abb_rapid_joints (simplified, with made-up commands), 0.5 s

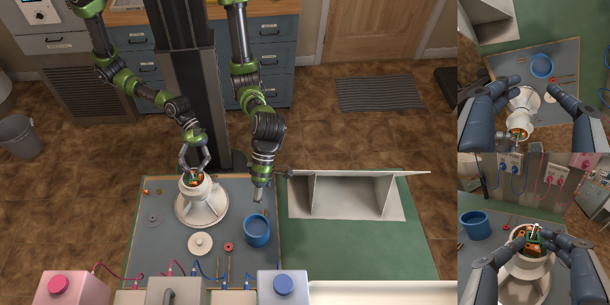R joints -54 -19 109 -26 -32 120, 438 37 1021, 93 -8 -37, 4 -95 30, 24, tips 0 -20 144, 12 18 145, -12 23 147. L joints 9 13 106 18 -83 155, 582 266 1084, 0 0 -100, 94 -33 0, 42, tips 0 30 145, 12 -29 147, -12 -29 147. Torso joints 788. Base. Camera 1101 234 1983, -60 -6 -80, 2 100 -9
T_ROB_R: MoveAbsJ [-53.7,-18.7,108.6,-25.7,-31.6,120.1], v10, fine, tool0;
T_ROB_R: g_MoveTo 23.8;
T_ROB_R: Set_thumb [0.0,-20.2,144.1];
T_ROB_R: Set_index [11.5,18.0,145.1];
T_ROB_R: Set_middle [-11.5,23.5,146.9];
T_ROB_L: MoveAbsJ [9.1,13.1,106.2,18.0,-83.2,155.4], v10, fine, tool0;
T_ROB_L: g_MoveTo 41.8;
T_ROB_L: Set_thumb [0.0,29.9,145.5];
T_ROB_L: Set_index [11.5,-28.8,147.0];
T_ROB_L: Set_middle [-11.5,-29.1,147.1];
Set_torso [788.2];
Set_base [0.0,0.0,0.0];

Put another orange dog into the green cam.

T_ROB_R: MoveAbsJ [-53.8,-18.9,112.6,-23.2,-35.3,117.2], v40, fine, tool0;
T_ROB_R: g_MoveTo 30.3;
T_ROB_R: Set_thumb [0.0,-25.3,145.1];
T_ROB_R: Set_index [11.5,18.8,145.1];
T_ROB_R: Set_middle [-11.5,24.2,146.9];
T_ROB_L: g_MoveTo 41.6;
T_ROB_L: Set_thumb [0.0,29.7,145.4];
T_ROB_L: Set_index [11.5,-28.9,147.0];
T_ROB_L: Set_middle [-11.5,-29.2,147.0];
Set_base [-0.1,0.2,0.0];
